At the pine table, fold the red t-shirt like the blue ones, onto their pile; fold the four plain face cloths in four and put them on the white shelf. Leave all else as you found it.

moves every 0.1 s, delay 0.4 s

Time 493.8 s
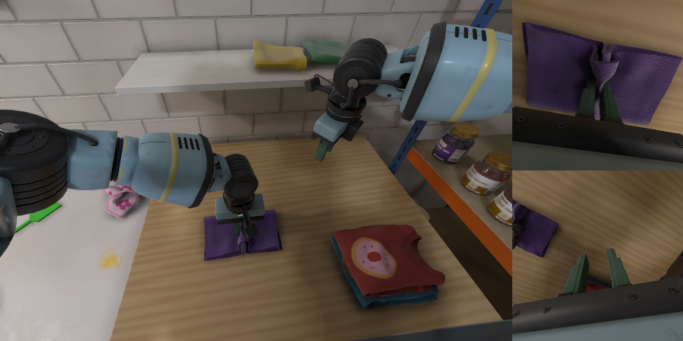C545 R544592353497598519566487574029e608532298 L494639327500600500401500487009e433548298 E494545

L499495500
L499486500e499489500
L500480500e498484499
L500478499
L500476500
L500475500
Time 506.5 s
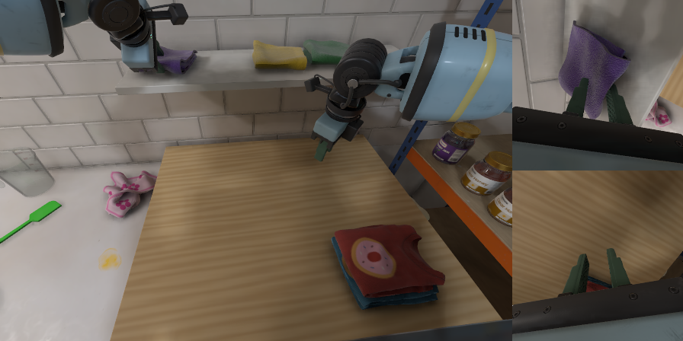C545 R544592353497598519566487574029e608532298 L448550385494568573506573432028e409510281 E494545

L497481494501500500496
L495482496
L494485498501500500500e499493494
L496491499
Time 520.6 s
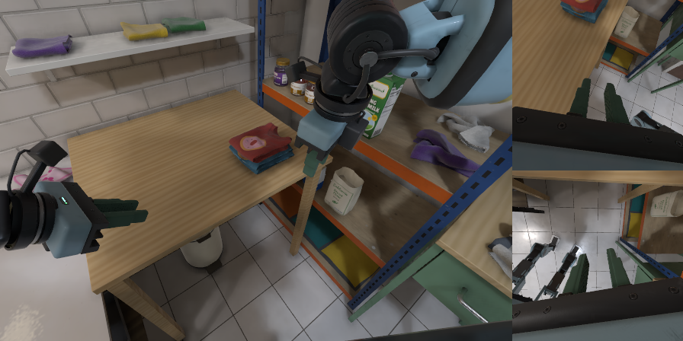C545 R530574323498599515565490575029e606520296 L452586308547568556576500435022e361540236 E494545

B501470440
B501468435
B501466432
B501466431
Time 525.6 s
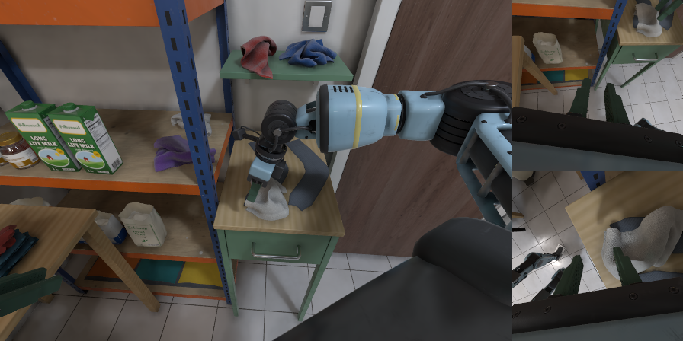C541 R503614353475597501530506595047e588547328 L427587285525568569594500465022e367541187 E474541

hold
hold
R501506501501503500500
R500513501501505500497
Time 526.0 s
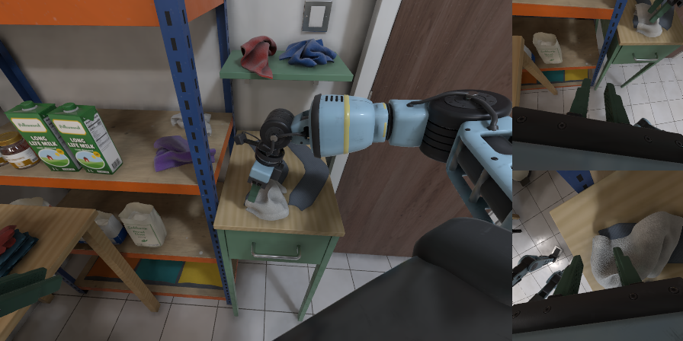C541 R502621358475597501530506595047e585550329 L427587285525568569594500465022e367541187 E474541

R500518501502506500500
R499519502502507500500e496503501
R499520501502507499500
R498519501502505499500
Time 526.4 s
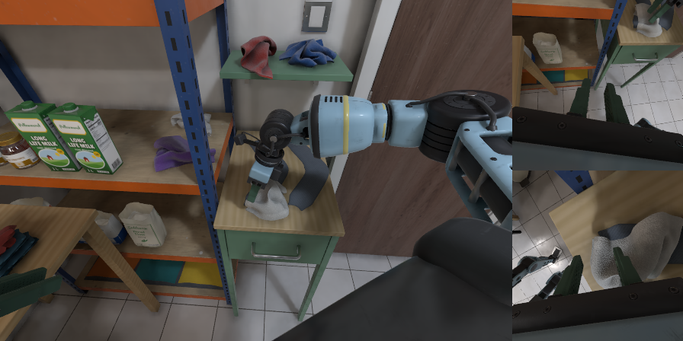C541 R502622358475597503532506595047e585550329 L427587285525568569594500465022e367541187 E474541

R497518501
R497514502500501500500
R498508501
hold
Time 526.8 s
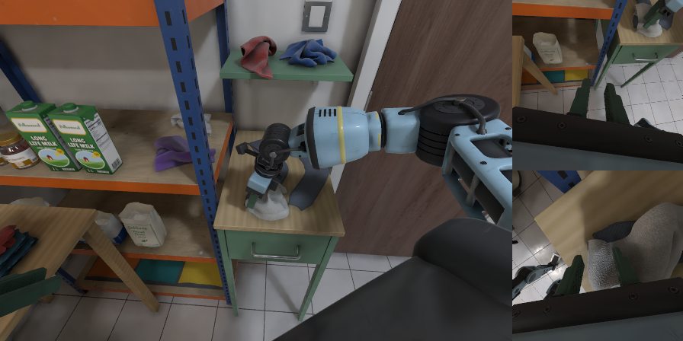C541 R502630359477597508541503591044e584552329 L427587285525568569594500465022e367541187 E474541

hold
R500499500500500500490
hold
hold
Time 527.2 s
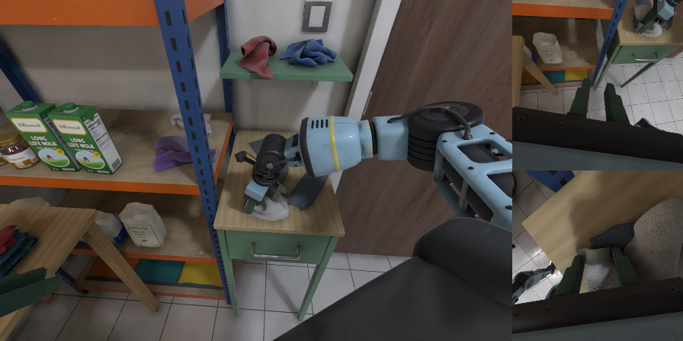C541 R501636359477597509543502590044e581555330 L428587285525568569594500465022e367541187 E474541

hold
R500500500500500500490
hold
hold
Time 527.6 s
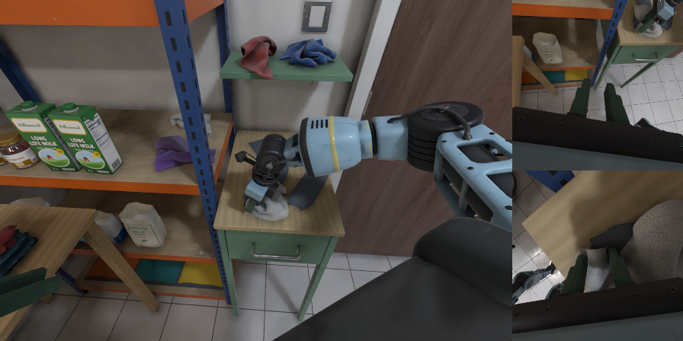C541 R501636359477597509543502590034e581555330 L427587285525568569594500465022e367541187 E474541

hold
R500500500500500500490
R500500500500500500490
hold
hold
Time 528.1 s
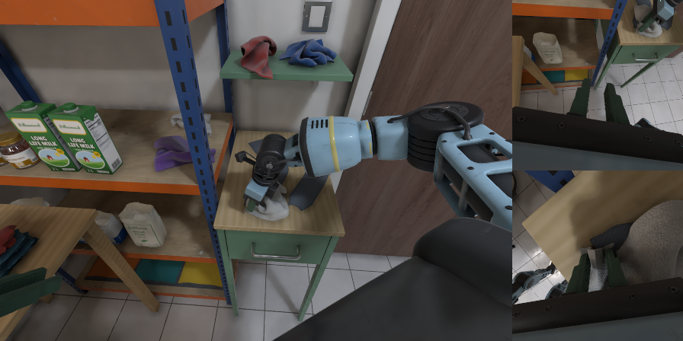C541 R501636359477597509543502590024e581555330 L427587285525568569594500465022e367541187 E474541

R500500500500500500493
R500500500500500500493
hold
hold
hold
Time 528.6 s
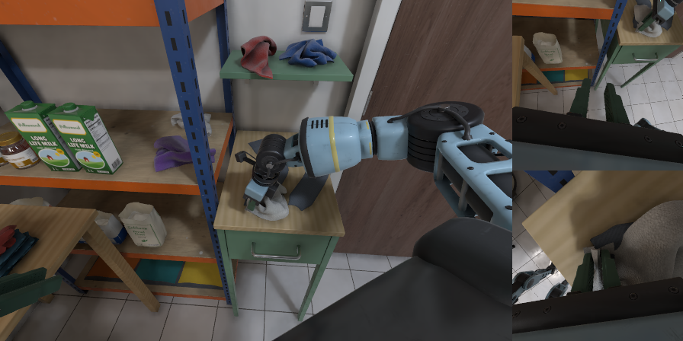C541 R501636359477597509543502590014e581555330 L427587285525568569594500465022e367541187 E474541

R500500500500500500490
hold
hold
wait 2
R503491500
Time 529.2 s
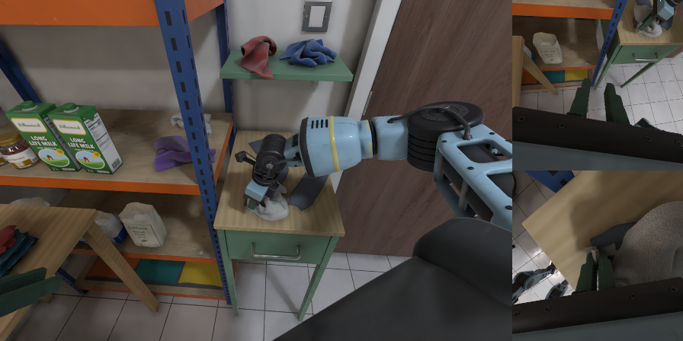C541 R501636359477597509543502590005e581555330 L427587285525568569594500465022e367541187 E474541

R507481500
R508476501
R509476500
R508475500
R508475501
R508473501500498500500
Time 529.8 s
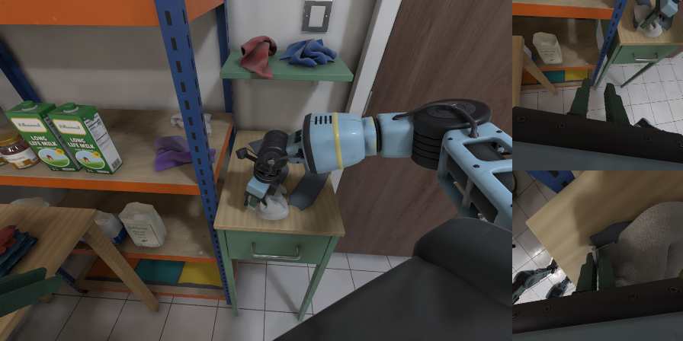C541 R502632359477597509543502590005e584553329 L428587285525568569594500465022e367541187 E474541

R508472501500496499500
R508471502500495498500e506485497
R509470502500493498500e506484497
R509468502500492498500
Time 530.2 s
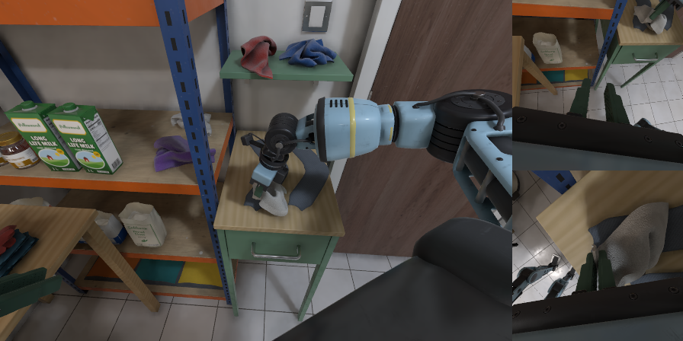C541 R506623359477597509543502590005e589549328 L427587285525568569594500465022e367541187 E474541

R508467502500492498500
R507464502501492498500
R506465501501491498500
R505463500500490497500
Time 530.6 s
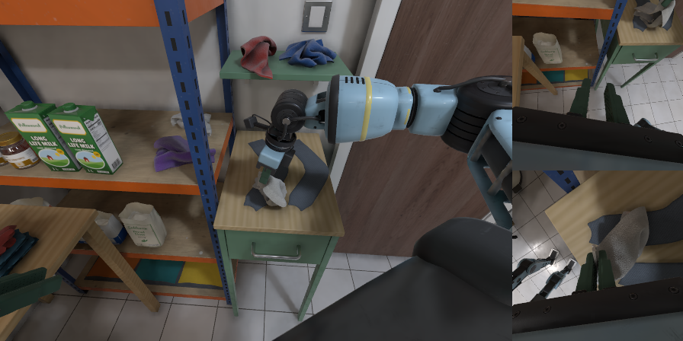C541 R510608360478597507537501593005e592543327 L427587285525568569594500465022e367541187 E474541

R503461499500488497500
R502460497501486497500
R502459495501486497500e494481498
R501460493501486496500e492481498
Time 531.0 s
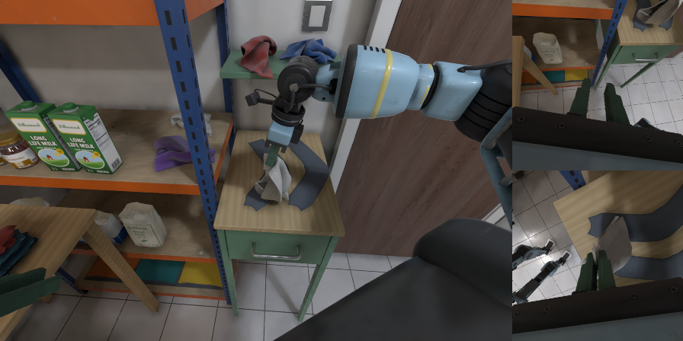C541 R513595361480598506527500596005e594538325 L428587285525568569594500465022e367541186 E474541

R500462493501486496500e491482498
R499464491500485496500e490482498
R498466488500485496500
R494467483501485496500
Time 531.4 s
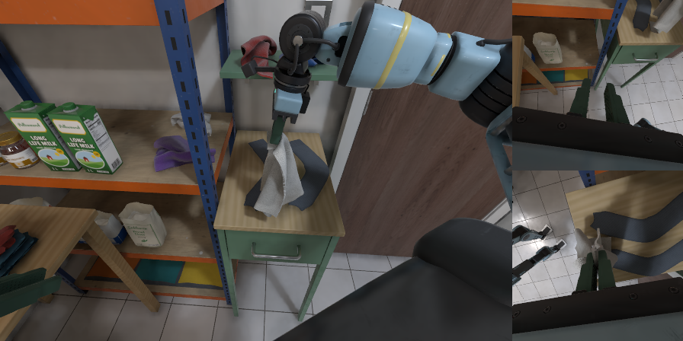C541 R514575359483599503506498600005e592531324 L428587285525568569594500465022e367541186 E474541

R489467479501484497500
R487473476501484496500
R485480476501485496500
R484487478500487497500
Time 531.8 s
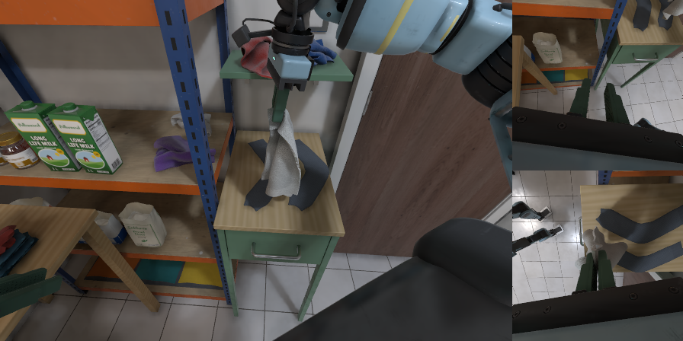C541 R514560355489599500484498599005e588523323 L428588285525568568594500465022e367541187 E474541

R484493480500490498500
R483496481500492498500
R481496481500493498500
R479497482500493499500e481490498
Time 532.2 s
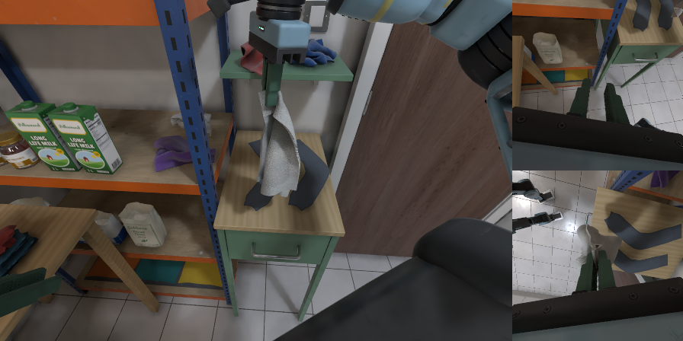C541 R508547346494600500462497592005e581517323 L428587285525568569594500465022e367541187 E474541

R478498483500493499500
R478498484500494499500
R478499485500494499500
R477499485500494499500
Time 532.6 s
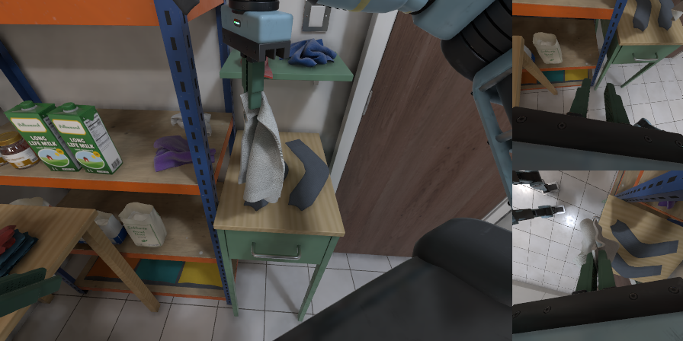C541 R501545337497600500450499587005e574514323 L428587285525568569594500465022e367541186 E474541

R479500486500494499500
R487500491
hold
R500500500
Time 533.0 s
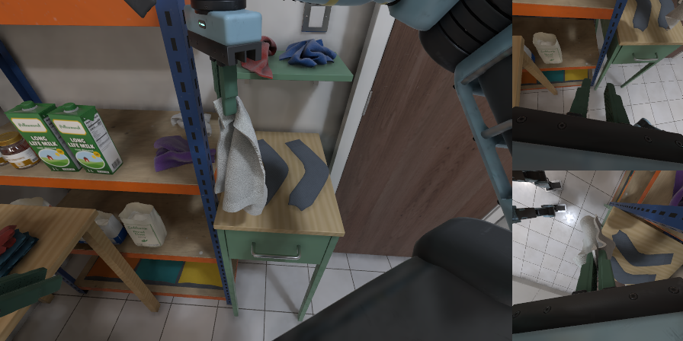C541 R491544330499600500442499582005e565511322 L427588285525568569594500465022e367541187 E474541

hold
hold
hold
hold
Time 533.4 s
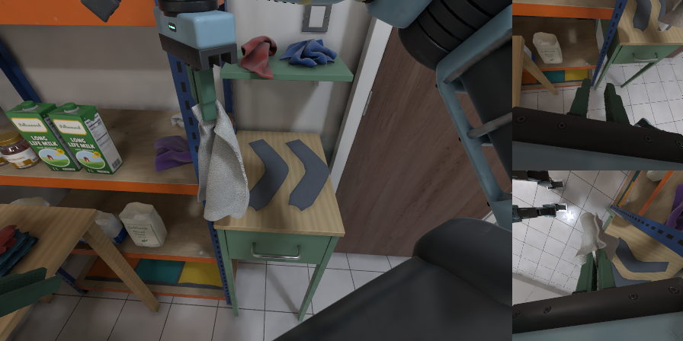C541 R485544326500600500438500579005e559510322 L428588285525568569594500465022e367541187 E474541

hold
hold
hold
hold
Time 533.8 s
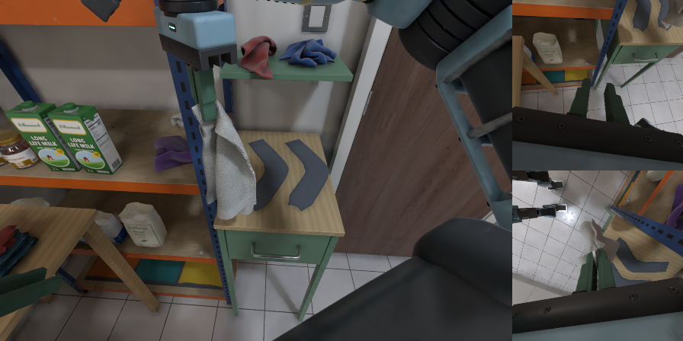C541 R485544326500600500438500579005e559510322 L428588285525568569594500465022e367541187 E474541

hold
hold
hold
hold
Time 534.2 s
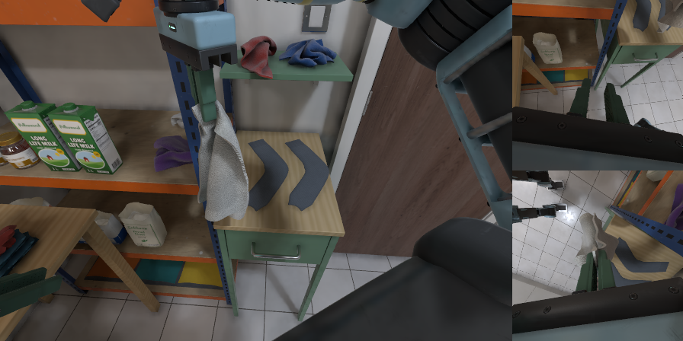C541 R485544326500600500438500579005e559510322 L427587285525568569594500465022e367541187 E474541

hold
hold
hold
hold
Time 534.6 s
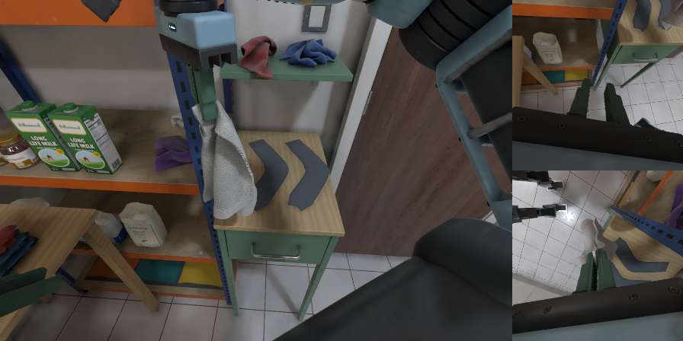C541 R485544326500600500438500579005e559510322 L427588285525568569594500465022e367541187 E474541

hold
hold
hold
hold
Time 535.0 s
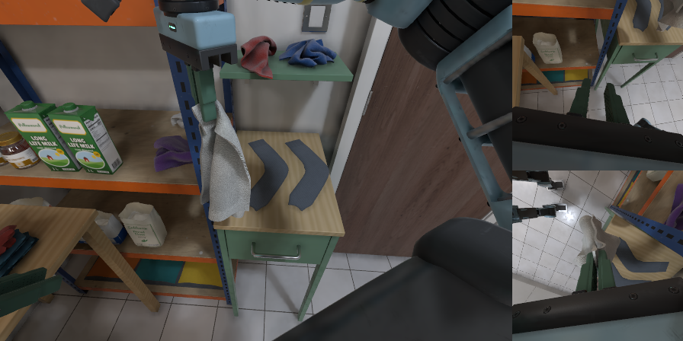C541 R485544326500600500438500579005e559510322 L427588285525568569594500465022e367541187 E474541

hold
hold
hold
hold
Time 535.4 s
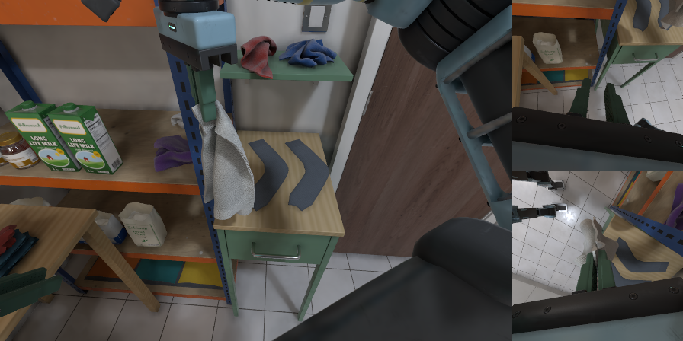C541 R485544326500600500438500579005e559510322 L427588285525568569594500465022e367541187 E474541

hold
hold
hold
hold
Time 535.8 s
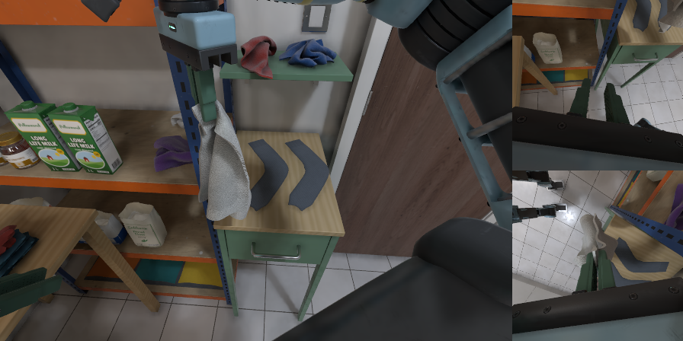C541 R485544326500600500438500579005e559510322 L427588285525568569594500465022e367541187 E474541

hold
B501501505
B502504514
B503506524
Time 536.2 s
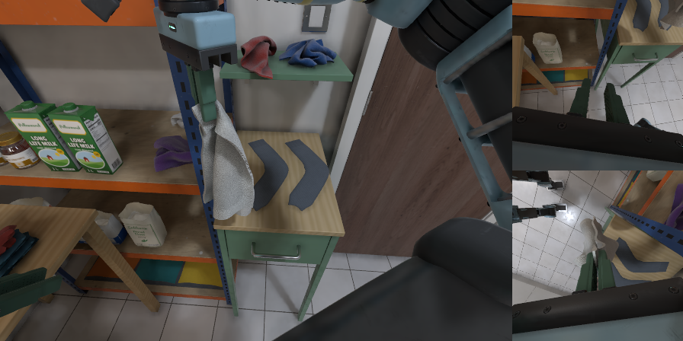C541 R485544326500600500438500579005e559510322 L427588285525568569594500465022e367541187 E474541

B505509534
B506512544
B507514552
B508515560
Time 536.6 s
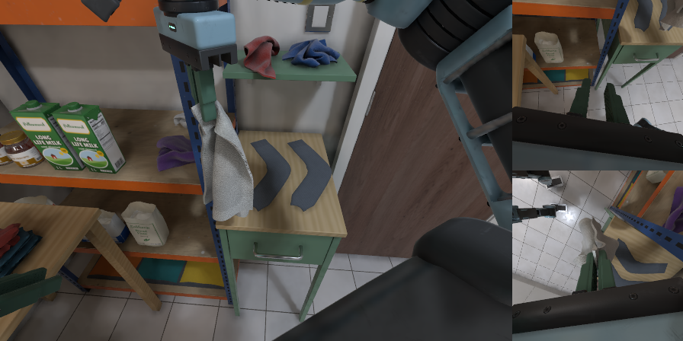C541 R485544326499600500438500579005e559510322 L427587285525568569594500465022e367541186 E474541

B508517566
B509519572
B510520576
B510521578
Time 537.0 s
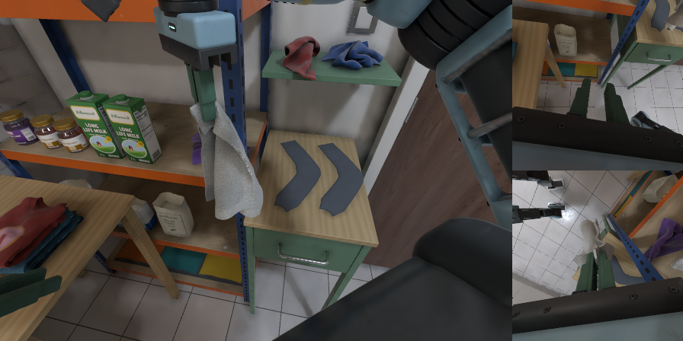C541 R485544326500600500438500579005e559510322 L427587285525568569594500465022e367541186 E474541

B510521580
B510521579
B510520578
B509520576
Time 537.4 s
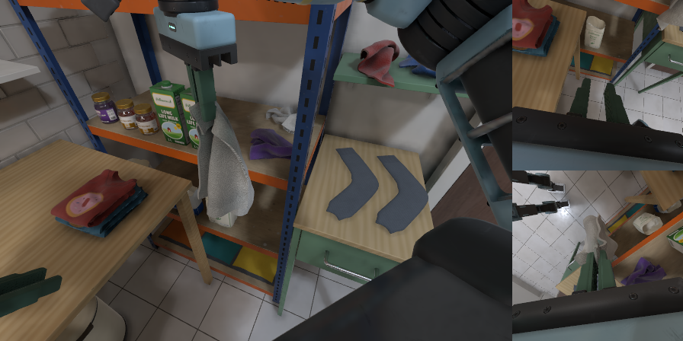C541 R485544326500600500438500579005e559510322 L427587285525568569594500465022e367541187 E474541

B509519572
B508517566
B508515558
B507513550
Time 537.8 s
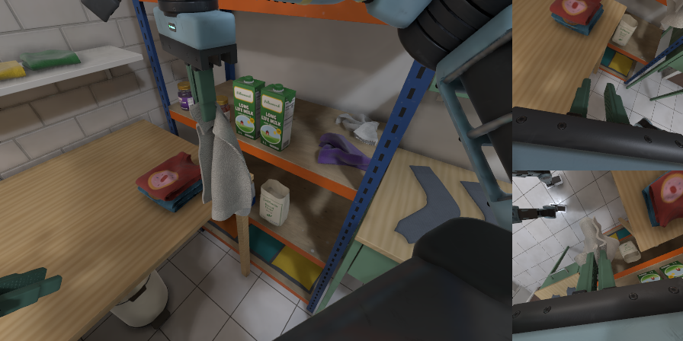C541 R485544326500600500438500579005e559510322 L428587285525568569594500465022e367541187 E474541

B506511543
B504508534
B503506523
B502503512
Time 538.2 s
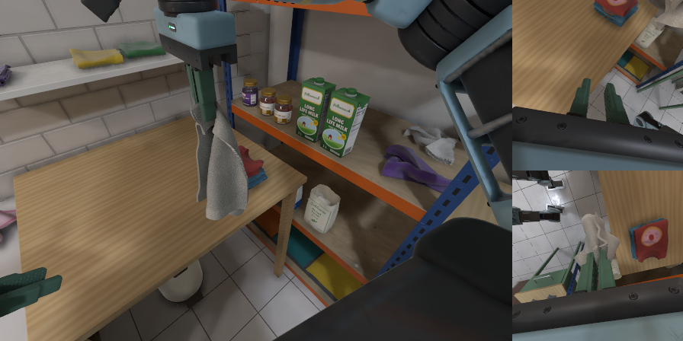C541 R485544326500600500438500579005e559510322 L428588285526568569594500465022e367541187 E474541

B503499505
B511493506
B524486513
B537480520
